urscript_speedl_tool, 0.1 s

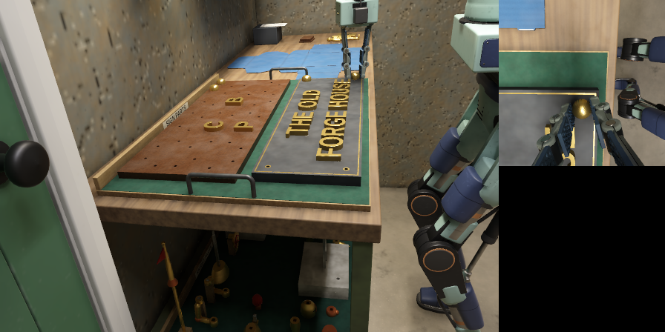R 260 297 1096, 0 100 -1, 100 0 2, 25. Base. Camera 1202, -4 46 89, 100 9 0

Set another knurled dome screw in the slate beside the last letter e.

speedl(in_tool([0.000, 0.000, 0.000, 0.02, -0.02, 2.07]), a=5)
rq_move(226)
set_base([0.000, 0.000, 0.00])
